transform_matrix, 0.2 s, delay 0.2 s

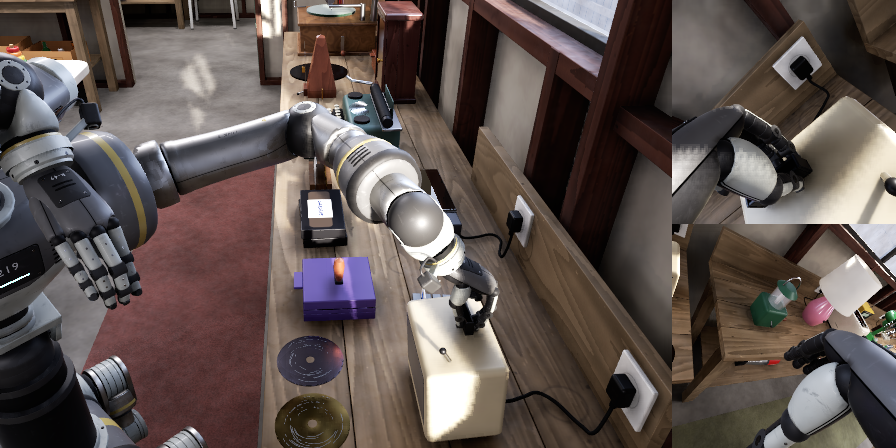R 430 42 1242, 0 0 -100, 100 0 0, 81, tips 13 -10 103, 18 89 104, 3 90 105, -11 90 102, -24 88 86. L 669 447 1032, -1 -1 -100, -71 -71 1, 7, tips 13 -28 105, 21 -47 105, 5 -47 105, -8 -35 48, -18 -35 43. Camera 917 -144 1601, -55 63 -55, 75 66 1
right matrix: 0.000 1.000 -0.001 0.430 1.000 0.000 -0.001 0.042 -0.001 -0.001 -1.000 1.242; gripper: 0.081; thumb: 0.013 -0.010 0.103; index: 0.018 0.089 0.104; middle: 0.003 0.090 0.105; ring: -0.011 0.090 0.102; little: -0.024 0.088 0.086
left matrix: 0.709 -0.705 -0.012 0.669 -0.705 -0.709 -0.008 0.447 -0.003 0.014 -1.000 1.032; gripper: 0.007; thumb: 0.013 -0.028 0.105; index: 0.021 -0.047 0.105; middle: 0.005 -0.047 0.105; ring: -0.008 -0.035 0.048; little: -0.018 -0.035 0.043

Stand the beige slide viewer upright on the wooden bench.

right matrix: 0.000 1.000 -0.001 0.430 1.000 0.000 -0.001 0.041 -0.001 -0.001 -1.000 1.241
left matrix: 0.706 -0.708 -0.015 0.671 -0.708 -0.706 -0.011 0.448 -0.003 0.019 -1.000 1.027; gripper: 0.000; thumb: 0.020 -0.071 0.075; index: 0.014 -0.025 0.093; middle: 0.004 -0.028 0.093; ring: -0.008 -0.035 0.047; little: -0.018 -0.035 0.042
